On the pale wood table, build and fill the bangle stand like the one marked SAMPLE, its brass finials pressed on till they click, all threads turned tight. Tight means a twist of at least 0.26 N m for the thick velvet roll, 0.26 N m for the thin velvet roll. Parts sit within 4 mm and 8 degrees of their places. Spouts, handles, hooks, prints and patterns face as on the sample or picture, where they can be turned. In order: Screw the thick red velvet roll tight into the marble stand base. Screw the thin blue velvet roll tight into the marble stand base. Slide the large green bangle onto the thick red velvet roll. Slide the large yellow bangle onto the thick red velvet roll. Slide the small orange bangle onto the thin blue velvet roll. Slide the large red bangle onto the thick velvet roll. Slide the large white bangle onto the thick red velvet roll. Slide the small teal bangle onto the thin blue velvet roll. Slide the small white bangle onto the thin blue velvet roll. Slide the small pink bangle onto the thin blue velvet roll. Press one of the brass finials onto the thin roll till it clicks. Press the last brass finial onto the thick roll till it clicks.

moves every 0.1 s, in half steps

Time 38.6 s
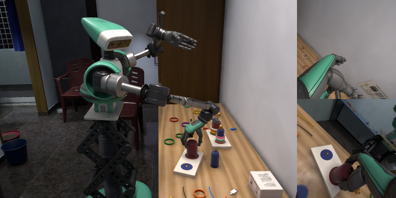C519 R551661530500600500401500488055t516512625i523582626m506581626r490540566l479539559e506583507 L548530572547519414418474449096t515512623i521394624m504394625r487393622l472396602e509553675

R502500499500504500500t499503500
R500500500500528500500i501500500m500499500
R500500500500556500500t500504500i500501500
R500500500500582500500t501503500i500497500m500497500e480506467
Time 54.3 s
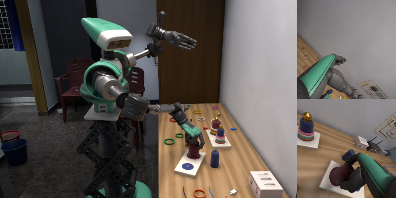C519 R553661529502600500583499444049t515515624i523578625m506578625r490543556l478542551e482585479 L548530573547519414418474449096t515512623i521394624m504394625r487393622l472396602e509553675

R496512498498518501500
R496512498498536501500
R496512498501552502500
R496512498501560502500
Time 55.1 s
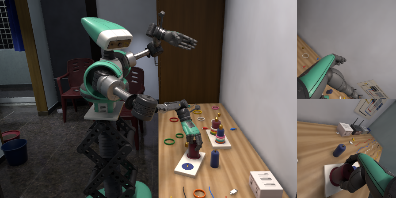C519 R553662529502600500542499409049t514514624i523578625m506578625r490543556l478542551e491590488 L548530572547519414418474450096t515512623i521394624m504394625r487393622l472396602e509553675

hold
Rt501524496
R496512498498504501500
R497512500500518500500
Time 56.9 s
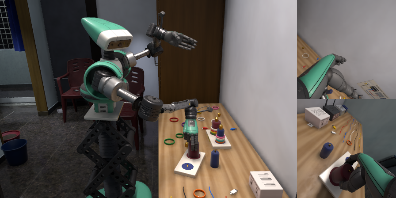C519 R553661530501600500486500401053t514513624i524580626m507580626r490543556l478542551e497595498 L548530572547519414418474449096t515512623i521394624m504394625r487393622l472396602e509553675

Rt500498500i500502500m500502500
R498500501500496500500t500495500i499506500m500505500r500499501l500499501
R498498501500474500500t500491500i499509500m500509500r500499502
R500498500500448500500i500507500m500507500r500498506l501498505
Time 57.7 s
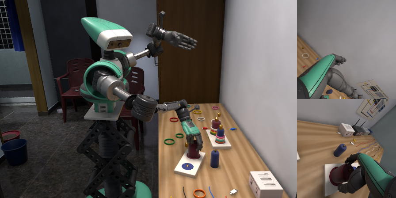C519 R553661530501600500554499416070t515504624i524589626m507589626r490539562l479539556e490589486 L548530572547519414418474450096t515512623i521394624m504394625r487393622l472396602e509553675

R499500498500400500500l500499503
R500498500500400500500r500501501e434472446
R500500500500398500500r500501501
R500498500502400499500r500501501l500501501
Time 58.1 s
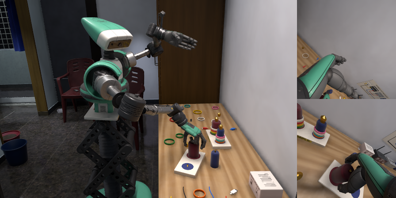C519 R553661530501600499597499474070t515504624i524589626m507589626r490540565l478538559e477583475 L548530572547519414418474450096t515512623i521394624m504394625r487393622l472396602e509553675

R500500497502414499500
R502498496502432499500r500500501
R502500499501460502500
R503498500
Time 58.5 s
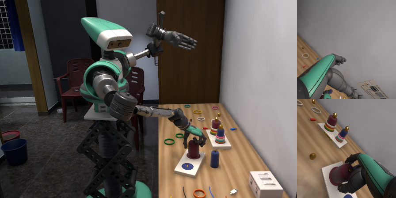C519 R553661529501600499597499524070t515504624i524589626m507589626r490540566l478539559e470581471 L548530572547519414418474449096t515512623i521394624m504394625r487393622l472396602e509553676

hold
hold
R497498500t500504500i500499500m500497500
R496496498t500509500i500493500m500492500
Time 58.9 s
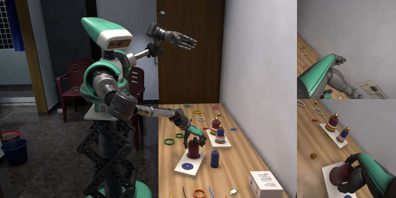C519 R553661530501600500597499524070t515505624i524589626m507589626r490540566l478539559e470580471 L548530572547519414418474449096t515512623i521394624m504394625r487393622l472396602e509553676

R496496498t500513500i500489500m500488500
Ri500489500m500490500
Rt500504500i500500499m500499500
Rt500505500i499497500m500497499
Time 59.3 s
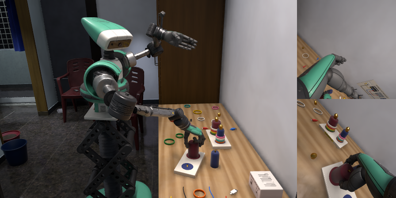C519 R553661529501600500597499524053t515514624i524582625m507581626r490540566l478539559e470580470 L548530572547519414418474449096t515512623i521394624m504394625r487393622l472396602e509553676

Rt502522496i499490499m499489497r500501498l501500498
Rt503536490i498480497m499481494r500500497
R500506500t504540487i498478496m499478494l501500497e503496500
R500510500500502497500m500478494r500500497e508496504
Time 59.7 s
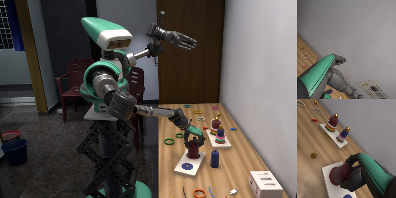C519 R553661529501600500597499524048t515517624i524580625m506579625r490540563l479539557e470580471 L548530572547519414418474449096t515512623i521394624m504394625r487393622l472396602e509553675

R500510500500518500500t503535490i498481497m500481495r500500497l501500498e508502504
R500510500500536500500t503531492i498483497m500483496r500500497l500500498
R500510500500552500500t502526494i498486498m500486497r500500497l500500498
R500510500500560500500t502521496i499489499m500488498l500500498
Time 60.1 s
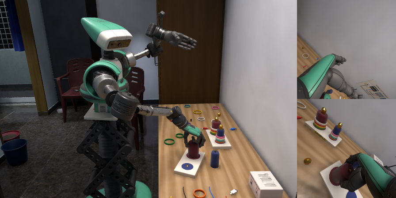C519 R553661530502600500600498497049t514516624i524580625m506579625r491540560l479539554e472581472 L548530572547519414418474449096t515512623i521394624m504394625r487393622l472396602e509553675

R500510500500558500500t502517497i499491499m500490498r500501497l500501498
R499510498500548500500t503515498i499492499m500491498l500501498
R499510498500528500500t504514498i499493499m500492498l500501498
Rt505517498i498492499m500490498r499501498
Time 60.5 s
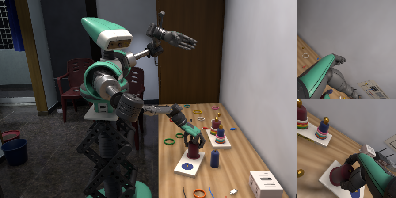C519 R553661530502600500595498470049t512515624i525579625m506579625r491541557l479541552e477584475 L548530573547519414418474449096t515512623i521394624m504394625r487393622l472396602e509553675

Rt507522496i498490499m500489498l500501499
Rt507526495i498489498m500487497r499501499
Rt507527494i498488498r500502499
R497512497
R497514497500504503500t508526495
R497514497500518503500m499487497
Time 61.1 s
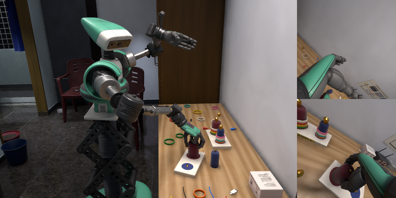C519 R553661530502600500595498470049t513515624i524579625m507579625r490543556l478542551e477584475 L548530572547519414418474450096t515512623i521394624m504394625r487393622l472396602e509553675

R499514498501530502500
R499514498500536500500t507524496i498489499m499488498
R499514498498536501500t508523496e527508519
R499514498500524503500i498490499m500489498
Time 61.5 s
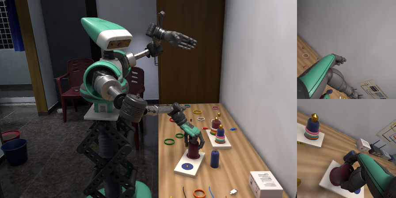C519 R553662530502600500586498450049t513515624i524579625m506579625r490543556l478542551e481586478 L548530572547519414418474449096t515512623i521394624m504394625r487393622l472396602e509553675

Rt508522496
hold
R496512498500504500500
hold
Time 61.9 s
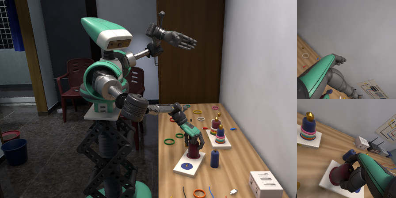C519 R553662530502600500584498446049t514515624i524579625m507579625r490543556l478542551e482586478 L548530572547519414418474449096t515512623i521394624m504394625r487393622l472396602e509553675

hold
R497512500500518503500t508524496i498488499m499488498
R497512500500538503500
R497510500501554502500
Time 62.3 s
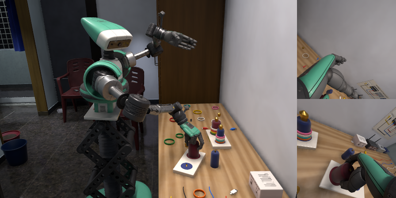C519 R553662530502600500577499437049t513516624i524579626m507579625r490543556l478542551e484587480 L548530572547519414418474449096t515512623i521394624m504394625r487393622l472396602e509553676

R497510500500564500500
R497510500500560500500t510523496e536518537
R497510500498550501500
R499510498500530503500
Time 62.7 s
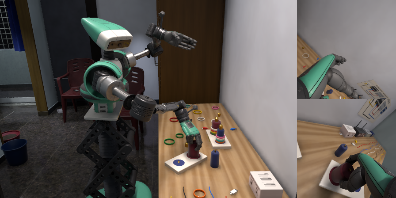C519 R553662530502600500547499412049t516515624i524580626m506579625r490543556l478542551e490590487 L548530573547519414418474449096t515512623i521394624m504394625r487393622l472396602e509553675

Rt507522496m499489497
hold
hold
R499504498t505523496m500490498
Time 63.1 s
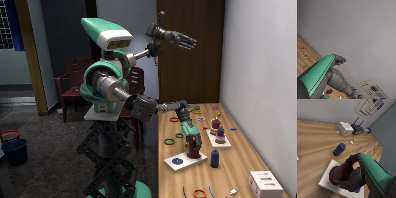C519 R553662530501600500543500410049t517515624i524580626m506578625r490543556l478542551e491591488 L548530572547519414418474449096t515512623i521394624m504394625r487393622l472396602e509553675

R499498498498500501500
R499498498500484500500
R499498498500466500500
R499498498500448500500t502522496i498488498
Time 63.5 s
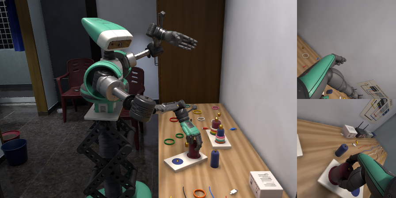C519 R552662530501600500558500418048t523516624i523580626m505577625r490543556l478542551e489590485 L548530572547519414418474450096t515512623i521394624m504394625r487393622l472396602e509553675

R500498500499440498500t497522496m501492498e466478466
R500498500499442498500t492522496
R500498500500452500500
R500498500500472500500t490521496i500488498
